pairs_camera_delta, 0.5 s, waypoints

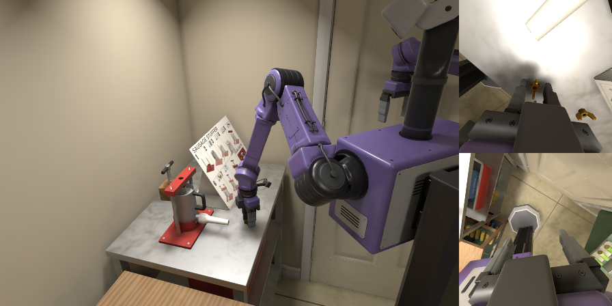R 572 -129 980, 6 90 44, 94 -20 28, 94. L 75 257 1076, 6 90 44, -37 -39 84, 36. Base. Camera 722, -6 -90 -43

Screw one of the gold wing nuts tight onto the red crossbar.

R: position x=+0 y=+0 z=+0 | L: position x=-5 y=-23 z=-10 grip=-36 | base forward=+0 left=+0 turn_left=+0.0
